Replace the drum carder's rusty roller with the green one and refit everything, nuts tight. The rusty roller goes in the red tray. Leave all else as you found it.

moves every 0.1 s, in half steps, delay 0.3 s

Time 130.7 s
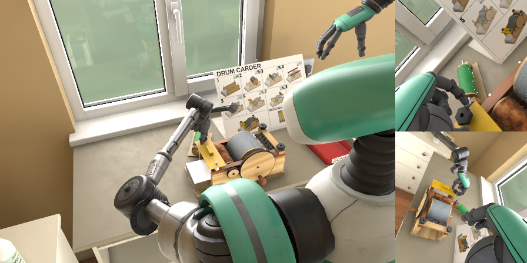C537 R600594465500600500400500495096t515488623i521606624m504606625r487607622l472604602e648601412 L498666465500600500504500400009t499469624i531434626m507456572r490459564l479460558e459635366

Lt508491499i495508498
Lt508495500i496504499
Lt508496500i496504499
Lt509496499i495503498
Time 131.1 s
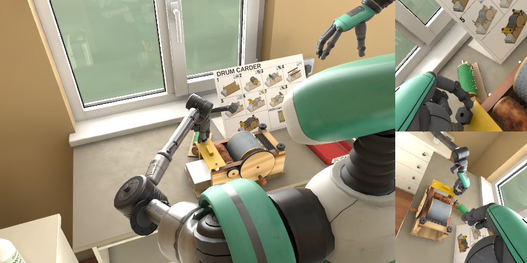C537 R600594465500600500400500495096t515488623i521606624m504606625r487607622l472604602e648601412 L498666465500600500504500400001t500464624i529440625m507456572r490459564l479460558e459635366

Lt510496498i494503498
Lt511495498i493503498
Lt512494498i493504499
Lt511492498i494505499
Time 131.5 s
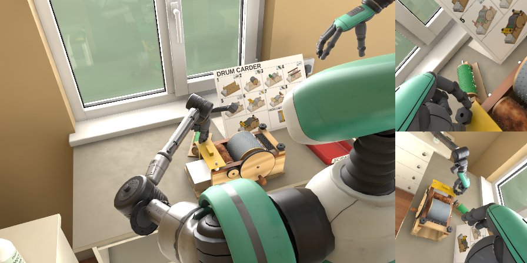C537 R600594465500600500400500495096t515488623i521606624m504606625r487607622l472604602e648601412 L498666465500600500504500400006t504468624i525437625m507456572r490459564l479460558e459635366

Lt509491498i495507499
Lt507491497
Lt503502500i498498500
Lt501505500i499495500
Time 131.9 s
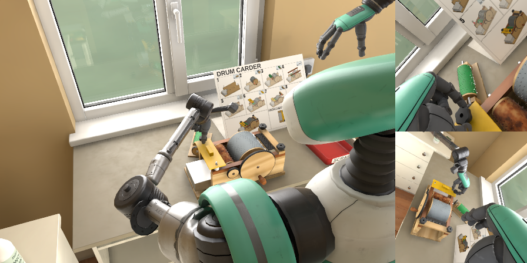C537 R600594465500600500400500495096t515488623i521606624m504606625r487607622l472604602e648601412 L498666465500600500504500400011t514470625i516433626m507456572r490459564l479460558e459635366

Lt498505500i501495499
Lt492502500i507498500
Lt485497500i513503500
Lt483493500i515507500
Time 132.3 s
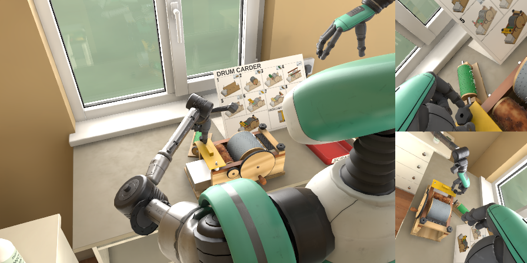C537 R600594465500600500400500495096t515488623i521606624m504606625r487607622l472604602e648601412 L498666465500600500504500400016t517474624i515429626m507456572r490459564l479460558e459635366

Lt488492499i510508499
Lt497491499i503508499
Lt505491500i497509499
Lt508491499i495509498
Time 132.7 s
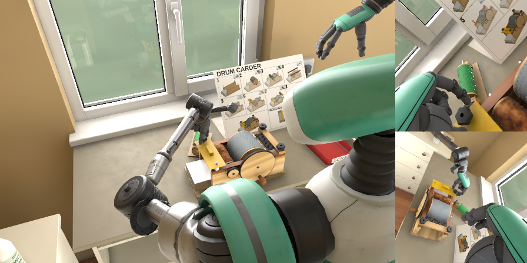C537 R600594465500600500400500495096t515488623i521606624m504606625r487607622l472604602e648601412 L498666465500600500504500400009t498469624i531435626m507456572r490459564l479460558e459635366

Lt508494500i496505499
hold
Lt507495500i496504499
Lt507495499
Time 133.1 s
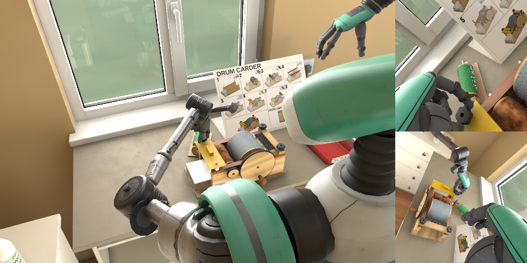C537 R600594465500600500400500495096t515488623i521606624m504606625r487607622l472604602e648601412 L498666465500600500504500400001t500465624i529440625m507456572r490459564l479460558e459635366

Lt508495499i497504498
Li497504498
Lt508494499i496504498
hold
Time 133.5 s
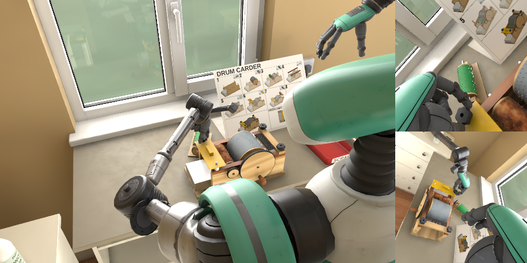C537 R600594465500600500400500495096t515488623i521606624m504606625r487607622l472604602e648601412 L498666465500600500504500400004t502466624i527439626m507456572r490459564l479460558e459635366

hold
Lt503493498i498506498
Lt500498499i501501499
Lt497503500i502496500
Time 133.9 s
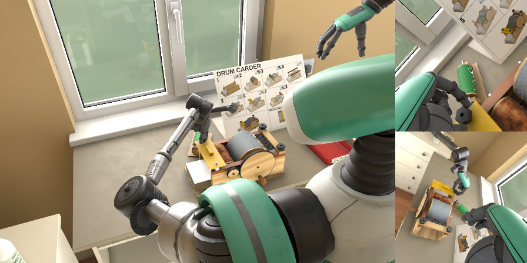C537 R600594465500600500400500495096t515488623i521606624m504606625r487607622l472604602e648601412 L498666465500600500504500400007t505468625i525436626m507456572r490459564l479460558e459635366

Lt498504500i502495500
Lt502504500i498495500
Lt507504500i494496500
Lt510504500i490497500
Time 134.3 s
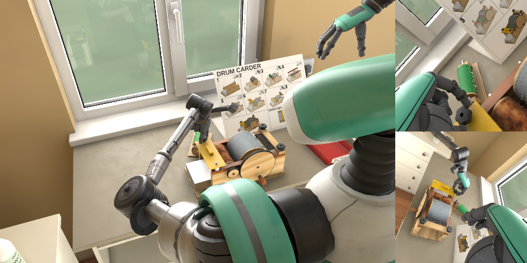C537 R600594465500600500400500495096t515488623i521606624m504606625r487607622l472604602e648601412 L498666465500600500504500400011t503470624i527433625m507456572r490459564l479460558e459635366

Lt501500500i499500500
Lt500501500i500501500m500500501
Lt504503500i496501500m499501503r500500502l500501501
Lt506503500i495500500
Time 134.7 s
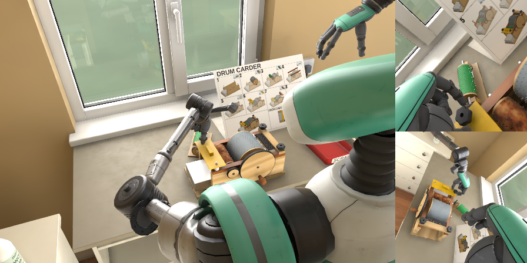C537 R600594465500600500400500495096t515488623i521606624m504606625r487607622l472604602e648601412 L498666465500600500504500400016t509474624i520429625m507456572r490459564l479460558e459635366

Lt505495500i496500500l500501502
Lt502495500i499504500l500500501
L500500502t501495500
Lt500496500i499505500
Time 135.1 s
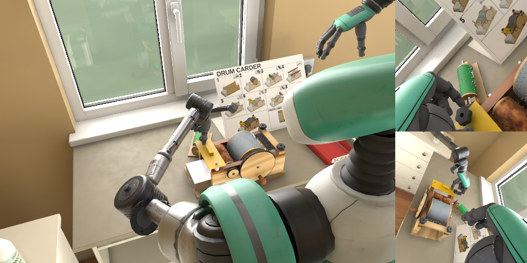C537 R600594465500600500400500495096t515488623i521606624m504606625r487607622l472604602e648601412 L498666465500600500504500400015t515473624i516429625m506457574r490459566l479461559e459635366

Lt500499500i500502500
Lt500495498i500505498m500500498r500500498l500500499
Lt500492498i501508498m500500497r500500497l501500497
Lm500500497
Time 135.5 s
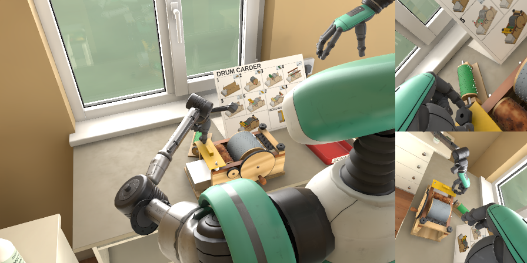C537 R600594465500600500400500495096t515488623i521606624m504606625r487607622l472604602e648601412 L498666465500600500504500400012t515472625i515432626m506457574r490459566l479461560e459634367

Lt501491498i501508498m500500497r500500497l501499497
L498498500m500500497r500500497
L498496500i501508498m500500497l500500498
Lm500500497r500500497l500500498
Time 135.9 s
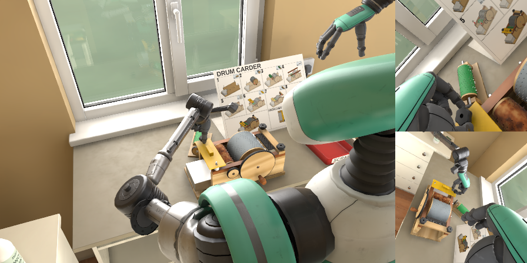C537 R600594465500600500400500495096t515488623i521606624m504606625r487607622l472604602e648601412 L498666465500600500504500400011t515471624i515433625m506456570r490459562l479460556e459635367

L500496500t500490497m500500497l500500498
L500496500i501509498m500500497r500499497l500499498
L500494500m500500497r500499497l500499498
L500494500l500499498
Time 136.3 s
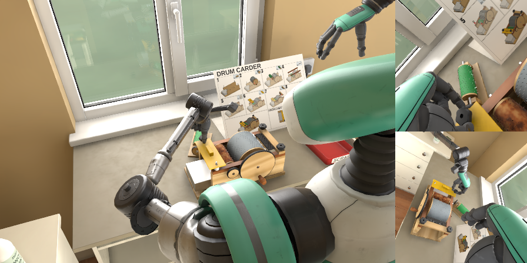C537 R600594465500600500400500495096t515488623i521606624m504606625r487607622l472604602e648601412 L498665465500600500504500400010t515470624i515433625m506456566r490459559l479460554e459634367

L500492500i501510498m500499498r500499498
L500490500l500499499
L500490498t501490497m500499499r499499499
L500490498i502511497r499499499
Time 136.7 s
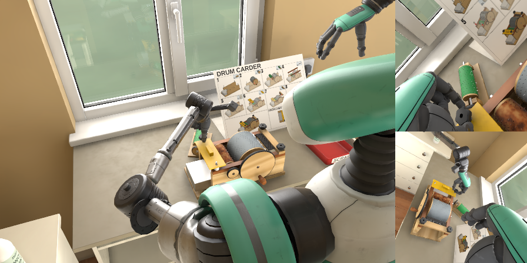C537 R600594465500600500400500495096t515488623i521606624m504606625r487607622l472604602e648601412 L498664465500600500504500400010t515470624i515433625m506456564r490458557l478459551e459634367

hold
hold
L500498500
L496488501
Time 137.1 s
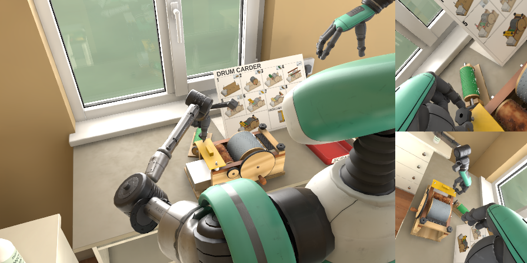C537 R600594465500600500400500495096t515488623i521606624m504606625r487607622l472604602e648601412 L498662465500600500504500400011t515470624i516433625m506455563r490457556l478458551e459633367

L491478502500498500500
L477486502500496500500
L464504505500496500500
L447522507500494500500
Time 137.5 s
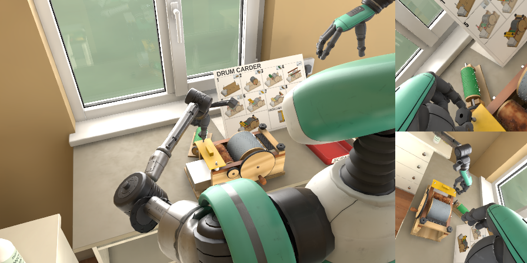C537 R600594465500600500400500495096t515488623i521606624m504606625r487607622l472604602e648601412 L497660465500600500505500400011t515470624i516434625m506455563r490457556l478458551e459632367

L433534510500492500500
L420544512500490500500
L416550513500488500500e487504486
L412552512500488502500
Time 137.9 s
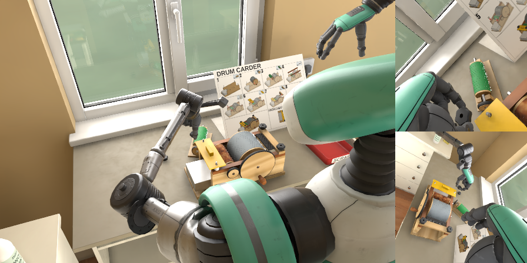C537 R600594465500600500400500495096t515488623i521606624m504606625r487607622l472604602e648601412 L486664467500600499510500400011t515470624i516434625m506455563r490457556l478458551e457633365

L412550512500488502500
L414552513502488500500
L414554513502488500500
L418552512500488502500
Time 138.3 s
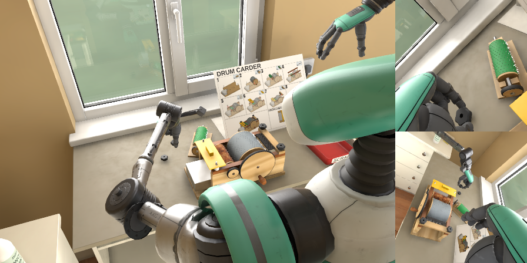C537 R600594465500600500400500495096t515488623i521606624m504606625r487607622l472604602e647602412 L467675470500600499518499402011t515470624i516434625m506455563r490457556l478458551e455634363

L429550513500488502500
L446548509502490500500
L466544506502494500500
L485536502
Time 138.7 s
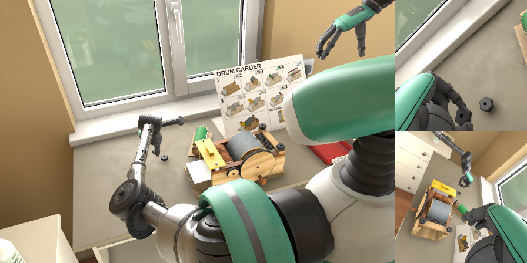C537 R600594465500600500400500495096t515488623i521606624m504606625r487607622l472604602e647602412 L449687473500600498527498404011t515470624i516434625m506455563r490457556l478458551e458635366

L496526501
L500514500
hold
hold
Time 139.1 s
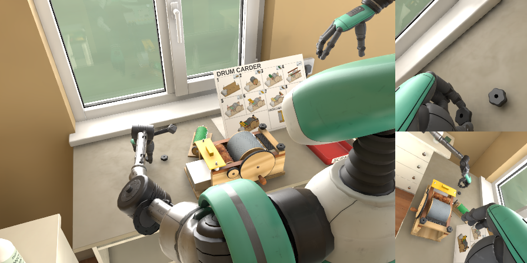C537 R600594465500600500400500495096t515488623i521606624m504606625r487607622l472604602e647602412 L444695474500600499530499404011t515470624i516434625m506455563r490457556l478458551e461636368

L500500500
L500506500
L502508500
L502510500
L500512500
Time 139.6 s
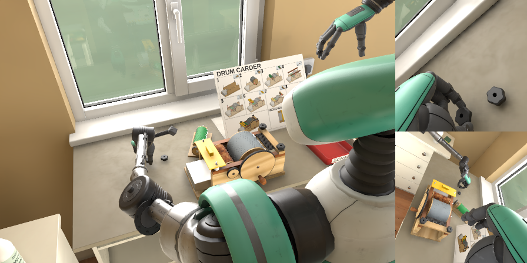C537 R600594465500600500400500495096t515488623i521606624m504606625r487607622l472604602e647602412 L444696474499600499530499405011t515470624i516434625m506455563r490457556l478458551e462636368

L500512498t502489497i501510497
L500510498
L500498500
L500498500
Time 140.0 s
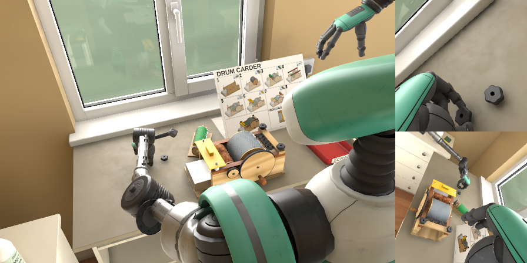C537 R600594465500600500400500495096t515488623i521606624m504606625r487607622l472604602e647602412 L444699474499600499530499405011t515470624i516434625m506455563r490457556l478458551e463637368

hold
hold
hold
hold
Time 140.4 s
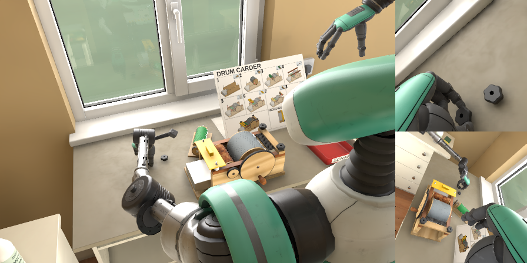C537 R600594465500600500400500495096t515488623i521606624m504606625r487607622l472604602e647602412 L444699474499600499530499405011t516470624i516434625m506455563r490457556l478458551e463637368

Lt501491498i501508498
Lt500497499i500503499
Lt500501500i500499500
Lt500501500i500499500
Lt500502500i500498500
Lt500502500i500498500
